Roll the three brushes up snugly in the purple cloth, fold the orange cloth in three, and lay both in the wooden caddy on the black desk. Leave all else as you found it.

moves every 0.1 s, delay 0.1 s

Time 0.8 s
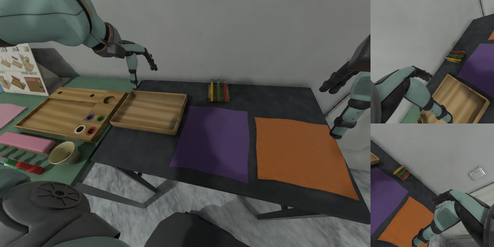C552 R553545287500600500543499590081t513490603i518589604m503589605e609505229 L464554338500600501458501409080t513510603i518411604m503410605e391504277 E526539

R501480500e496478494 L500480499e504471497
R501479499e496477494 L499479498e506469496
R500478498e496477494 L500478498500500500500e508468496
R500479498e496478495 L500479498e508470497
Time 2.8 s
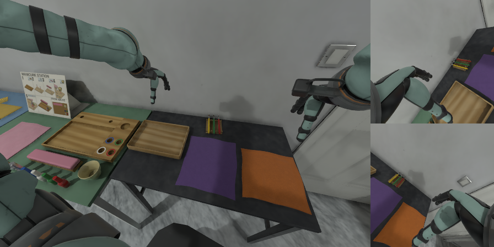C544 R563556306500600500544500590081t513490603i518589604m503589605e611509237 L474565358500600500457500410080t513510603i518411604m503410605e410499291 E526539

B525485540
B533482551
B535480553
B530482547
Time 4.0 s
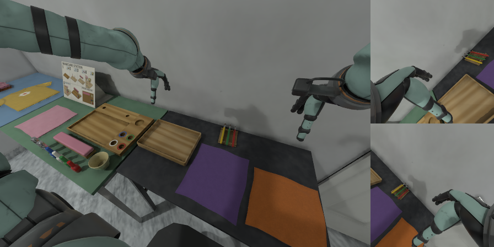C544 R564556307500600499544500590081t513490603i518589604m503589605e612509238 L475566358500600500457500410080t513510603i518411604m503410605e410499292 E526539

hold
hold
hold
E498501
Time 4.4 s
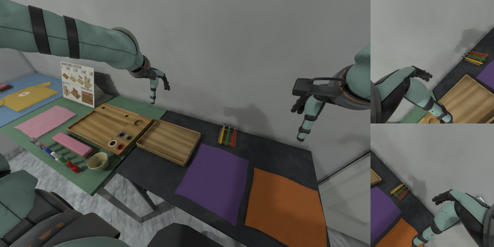C544 R563556306500600500544500590081t513490603i518589604m503589605e611509237 L474565358500600500457500410080t513510603i518411604m503410605e410499291 E526539

E481508
E453520
E424532
E411538
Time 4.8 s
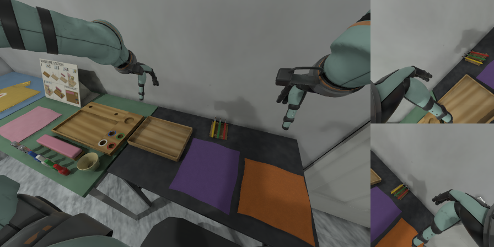C547 R554555314500600499533501594081t513490603i518589604m503589605e609508250 L460565355500600500467500406080t513510603i518411604m503410605e403497281 E519542

E420534
E447523
hold
hold
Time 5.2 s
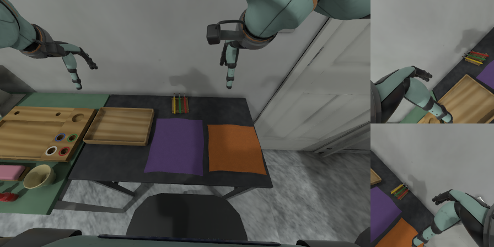C555 R525552328500600500502500600081t513490603i518589604m503589605e598505286 L423562338500600500498500400080t513510603i518411604m503410605e392495250 E501550

hold
hold
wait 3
R499500498499500501500
R494504496497500504500
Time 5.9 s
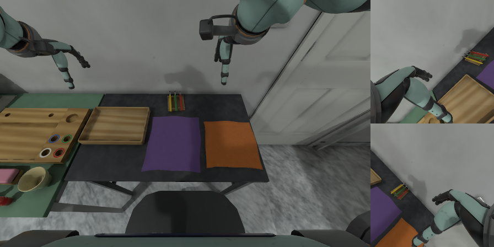C555 R523552329500600500500500600081t513490603i518589604m503589605e596505288 L421562336500600500500500400080t513510603i518411604m503410605e392495248 E500550

R488509492494499509500e501507504
R482513488491499514500e502510505
R476515483487500519500e501515508
R469516477482502524500e503520510
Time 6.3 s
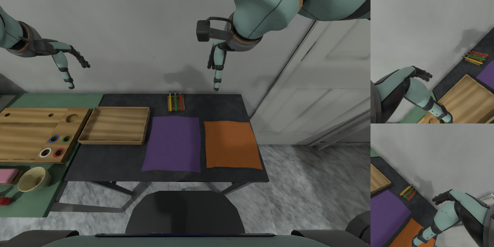C555 R517556326488599491499509600081t513490603i518589604m503589605e597508289 L421562336500600500500500400080t513510603i518411604m503410605e392495248 E500550

R464514472477504529500e504523510
R461507469471506533500e506528510
R459498466465510536500e506531510
R460488467458514539500e508536509
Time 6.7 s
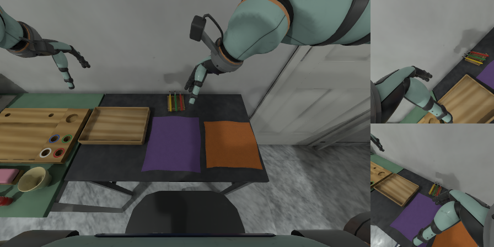C555 R500562313449577462494541591081t513490603i518589604m503590605e598517294 L421562336500600500500500400080t513510603i518411604m503410605e392495248 E500550

R464476474452517541500e507540508
R472465485445521542500e509544505
R482461500436524542500e508548503
R494465517428526540500
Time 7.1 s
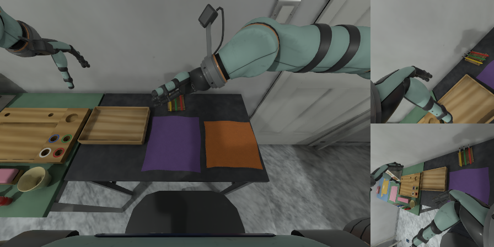C556 R483550302411499454474584548081t513490603i518589604m503590605e601533297 L421561336500600500500500400080t513510603i518411604m503410605e392495248 E500550

R507479535420526539500
R519497547416525538500
R530518553414525538500e506559486
R538540553415526539500e505556482
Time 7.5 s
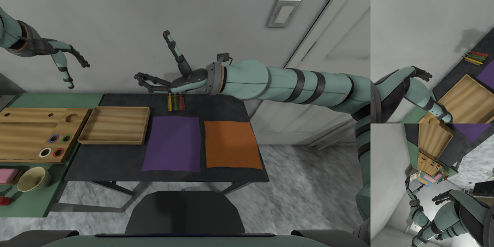C556 R485538319430438536428563469081t513490603i518589604m503590605e604555295 L421561336500600500500500400080t513510603i518411604m503410605e392495248 E500550

R544560545418527539500e504555477
R546575531423528538500e504551474
R547583515429530536500e503546471
R545585499436532532500e502542469
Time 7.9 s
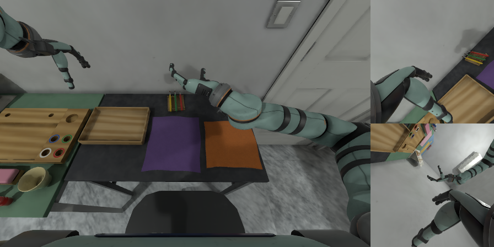C555 R505566341481507598406469484081t513490603i518589604m503590605e606577286 L421562336500600500500500400080t513510603i518411604m503410605e392495248 E500550

R541582485443532527500e501536469
R536575473450532523500e500531469
R532565466457531518500e499527470
R527554464464528513500e498523473
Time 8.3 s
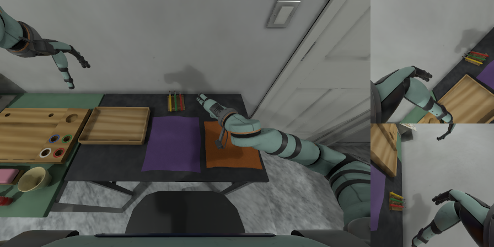C555 R523604335501579561438453563081t513490603i518589604m503590605e607593272 L421562336500600500500500400080t513510603i518411604m503410605e392495248 E500550

R523544464470524510500e498519476
R518533468476520507500e498514480
R514524473481516504500e497510485
R510516480487512502500e497507489
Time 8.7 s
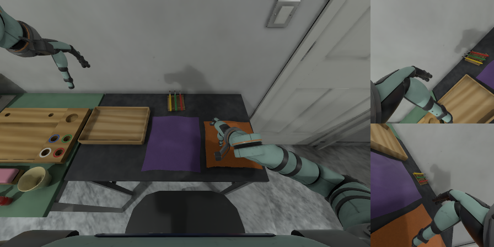C555 R534625319500598518473482595081t513490603i518589604m503590605e608601261 L421561336500600500500500400080t513510603i518411604m503410605e392495248 E500550

R506509488492507501500
R502503494
hold
hold
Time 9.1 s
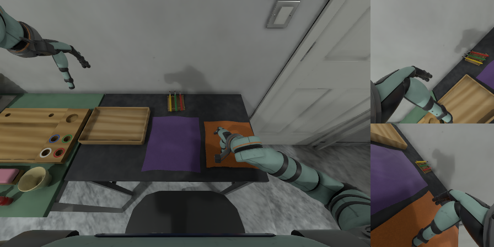C555 R536630313499600505485495599081t513490603i518589604m503590605e607603257 L421562337500600500500500400080t513510603i518411604m503410605e392495249 E500550

hold
hold
R501498499
R501497499
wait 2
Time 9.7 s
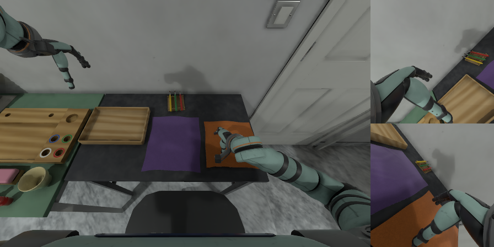C555 R536630313499600505485495599081t513490603i518589604m503590605e607603257 L421562337500600500500500400080t513510603i518411604m503410605e392495249 E500550

hold
B500500494
B499500481
B498501467
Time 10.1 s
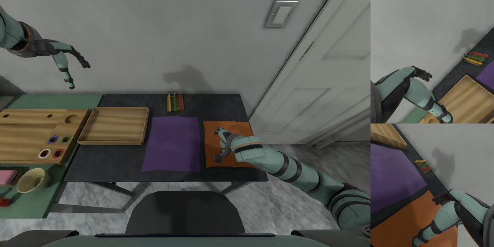C555 R537630313499600505485495599081t513490603i518589604m503590605e607603258 L421562337500600500500500400080t513510603i518411604m503410605e392495248 E500550

B498502454
B498502443
B497501435
B496502430
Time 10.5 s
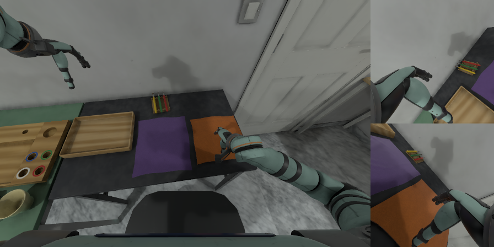C555 R537630313499600505485495599081t513490603i518589604m503590605e606603260 L421562337500600500500500400080t513510603i518411604m503410605e391495246 E500550

B496502429
B497502433
B498502440
B498501449
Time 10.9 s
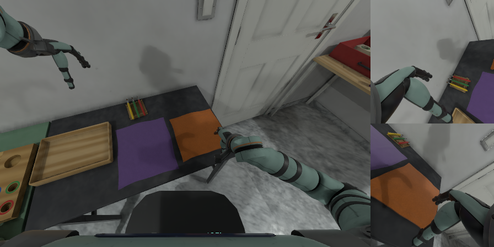C555 R536630313499600505485495599081t513490603i518589604m503590605e606603260 L421562337500600500500500400080t513510603i518411604m503410605e391495246 E500550

B498501462
B499501477
B499500490
hold
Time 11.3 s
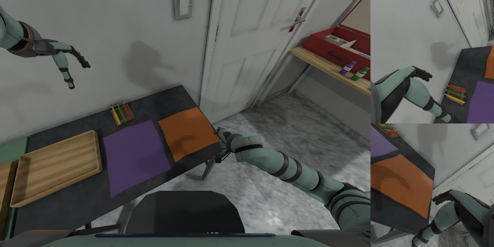C555 R536630313499600505485495599081t513490603i518589604m503590605e607603258 L421562337500600500500500400080t513510603i518411604m503410605e391495248 E500550

hold
hold
hold
L498498500
L491495501502500499500
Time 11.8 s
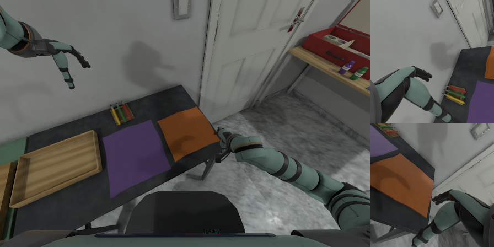C555 R536630313499600505485495599081t513490603i518589604m503590605e607603257 L421562337500600500500500400080t513510603i518411604m503410605e392495249 E500550

L479491504504499496500e487509492
L464488507506498494500e481515488
L450488508508498494500e474524486
L437494508508499494500e468535485
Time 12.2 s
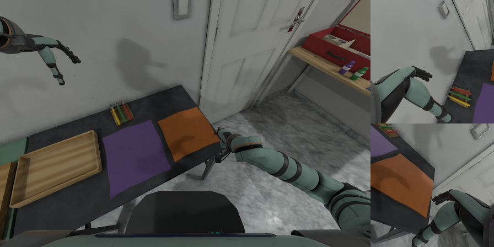C555 R536630313499600505485495599081t513490603i518589604m503590605e607603257 L411559339505600506502506400080t513510603i518411604m503410605e386499245 E500550

L428505507508500495500e467545488
L427522506507502496500e468555494
L436542507504505496500e473563504
L454561511502509497500e480569515
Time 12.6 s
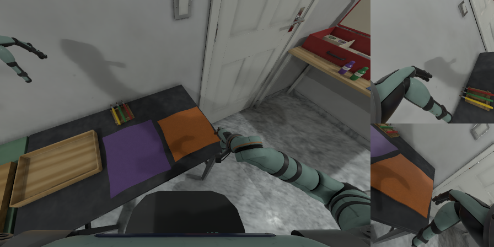C555 R537630313499600505485495599081t513490603i518589604m503590605e607603257 L382561343515597517502517401080t513510603i518411604m503410605e371519240 E500550

L478577517502514498500e489571528
L505584524501520499500e501568539
L530584529501525502500e513563547
L551576532502528504500e523552552
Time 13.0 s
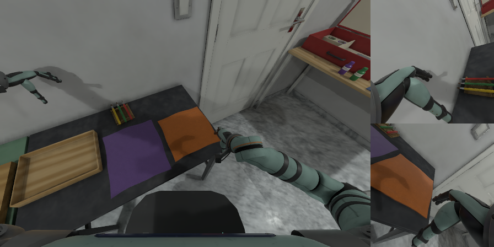C555 R537629313499600505485495599081t513490603i518589604m503590605e608603257 L371594351524596515481519404080t513510603i518411604m503410605e367550251 E500550

L564564531504530505500e531539553
L569551527506530507500e535530550
L567535523507527507500e535520544
L558524517506523506500e533513537
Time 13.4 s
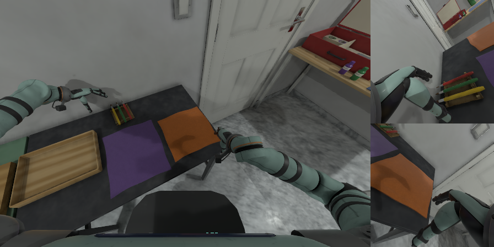C555 R537630313499600505485495599081t513490603i518589604m503590605e607603257 L397624364522597509440521423080t513510603i518411604m503410605e379569274 E500550

L545515512505518505500e527508528
L530507508504512504500e519504518
L515502503502506502500e511502509
L505499499501502501500
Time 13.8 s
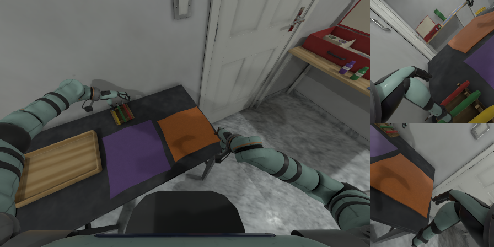C556 R536630312499600505485495599081t513490603i518589604m503590605e607603257 L416632371518598511419521445080t513510603i518411604m503410605e390573286 E500550

hold
L500498499
hold
L501499499t500495501i500505501m500505500
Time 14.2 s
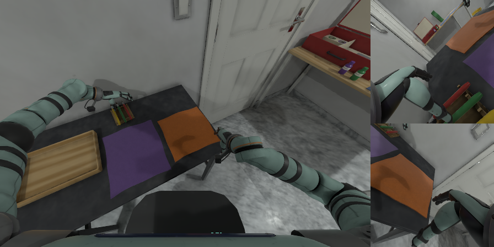C555 R537630313499600505485495599081t513490603i518589604m503590605e607603257 L418632371517598511418521447080t513510603i518411604m503410605e391573287 E500550

L500502499t500490501i500510501m500511500
L500506500t500489501i500512501m500512500
L500509500t500488500i500512500m500512500
L500511501t500489500i500511500m500512500e512512504
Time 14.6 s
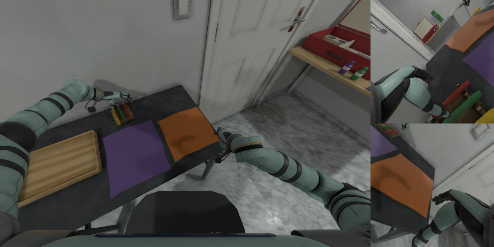C555 R536630313499600505485495599081t513490603i518589604m503590605e607603257 L418634371517598511418521447068t513502605i518421606m503420605e392574287 E500550

L501512501t500489500i500511500m500512500e513514504
L501511500t500488500i500511500m500512500e512511504
L500510499t500489500i500512500m500512500
L501509499t500490500i500506500m500505500
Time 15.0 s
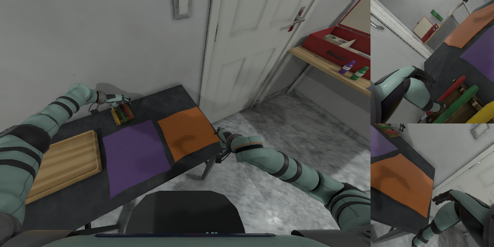C556 R536630313499600505485495599081t513490603i518589604m503590605e607603257 L417640372518598511418521447041t513488605i518435606m504434605e397579288 E500550

L501508499t500497500i500505500m500505500
L501507499t500497500
L501507498t500494498i500507498m500504499
L500505498t500499500i500501500m500501500
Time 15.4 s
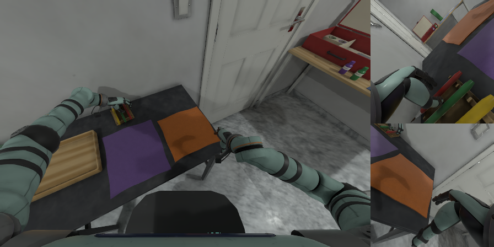C555 R536630313499600505485495599081t513490603i518589604m503590605e607603257 L418644372518598511418521447026t513481605i518442606m504442605e401581290 E500550

L500503499500499500500t500499500i500499500
L501501499t500501501
hold
hold
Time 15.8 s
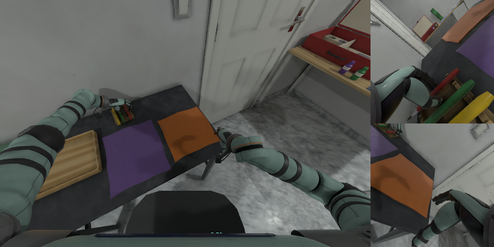C555 R536630313499600505485495599081t513490603i518589604m503590605e607603257 L417647372518598511418521446022t513478604i518444605m504443605e402582291 E500550

Lt500501500
hold
L501498499t500495500i500505500m500505500
L501496499
L500495499i500505500m500505500
L500496498t500495500i500505500m500505500
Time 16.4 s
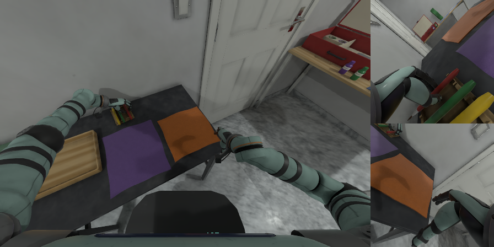C555 R536630313499600505485495599081t513490603i518589604m503590605e607603257 L417646372517598511418521446014t513474605i518447605m504447605e402582291 E500550

Lt500496500i500505500m500505500
Lt500495500i500505500m500506500
Lt500497499i500502499m500501499
Lt501493497i500504498m500502498
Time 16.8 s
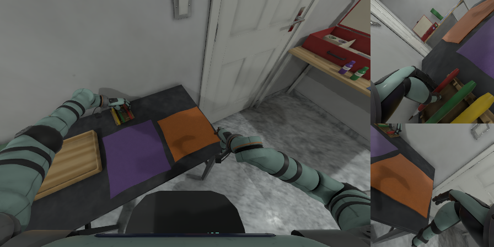C555 R536630313499600505485495599081t513490603i518589604m503590605e607603257 L417646372517598511418521446008t513472605i518451606m503451606e401582290 E500550

Lt501489495i500506497m500503497
Lt501488496
hold
Lt501490497
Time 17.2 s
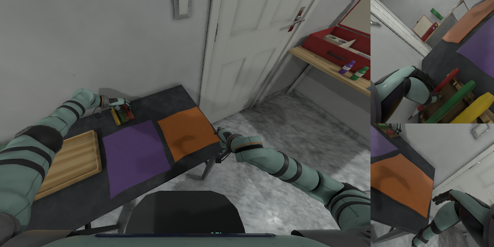C555 R536630313499600505485495599081t513490603i518589604m503590605e607603257 L417646372517598511418521446007t513471604i518451605m503451605e402582290 E500550

Li499507498
hold
hold
L502496498
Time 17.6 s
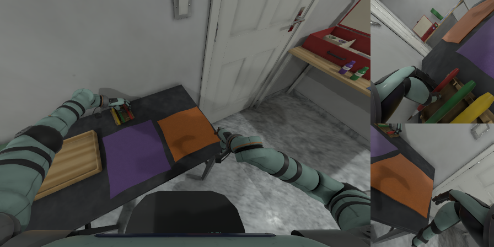C555 R536630313499600505485495599081t513490603i518589604m503590605e607603257 L417646372517598511418521446007t513471604i518451605m503451605e401582290 E500550

hold
hold
L500497498
L501491498
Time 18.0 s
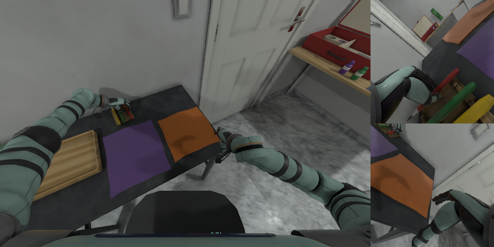C555 R536630313499600505485495599081t513490603i518589604m503590605e607603257 L418645372517598511418521446007t513471604i518451605m503451605e401582290 E500550

L501483498
L503476492500499500500
L506473485500497500500
L509481479499491500500
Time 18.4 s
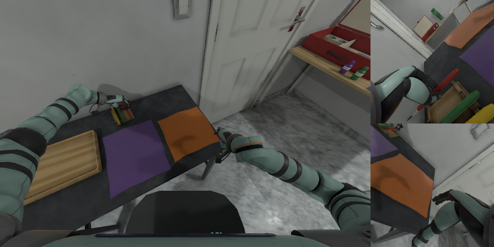C556 R536630313499600505485495599081t513490603i518589604m503590605e607603257 L418638370517598511419520445007t513471604i518451605m503451605e394579286 E500550

L511492475498485500500
L514497470498483500500
L516499466498483500500
L515499466497484500500
